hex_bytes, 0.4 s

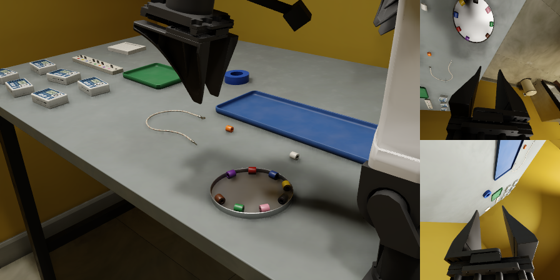R 338 204 890, -82 54 19, -50 -50 -71, 49. L -13 188 516, -21 98 2, -54 -10 -83, 36. Camera 358, -2 45 89, 100 5 0

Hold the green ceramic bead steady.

9A5C2BA4A6A1AF15A178C43C6F97E37A553C67AC78
